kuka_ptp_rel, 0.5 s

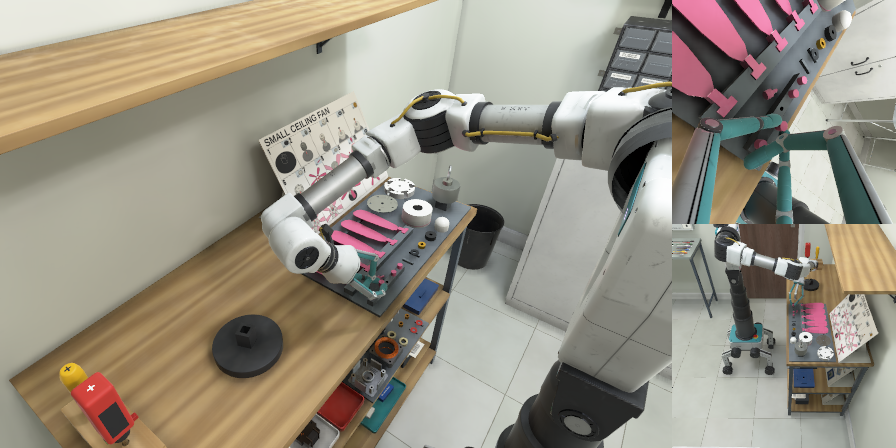R joints 78 12 -108 77 -100 112 51, 418 -132 853, -23 -67 -71, -90 -13 42, 28, tips 0 -10 199, -32 -18 152, -11 7 201. Torso joints 410. Base. Camera 95 470 1544, 47 -63 -61, -80 -60 0

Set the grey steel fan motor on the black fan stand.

PTP_REL {A1 2.10, A2 -1.74, A3 -5.15, A4 -2.35, A5 4.60, A6 -3.27, A7 -1.75}
GRIP(13.1)
